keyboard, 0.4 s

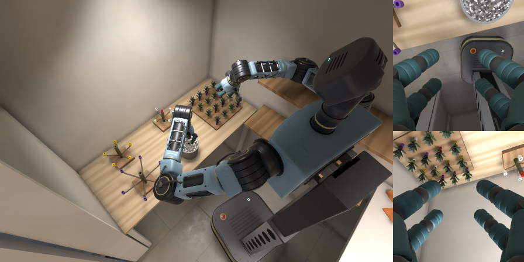R 144 768 748, -17 91 39, -92 0 -40, 36, tips 19 -26 131, 19 26 131, -19 26 131, -19 -26 131. L -48 907 544, 0 100 0, 85 0 52, 39, tips 19 27 131, 19 -27 131, -19 -27 131, -19 28 131. Base. Camera 1201, 1 83 56, 100 -1 0

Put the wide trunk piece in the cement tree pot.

B 18 0 11.7
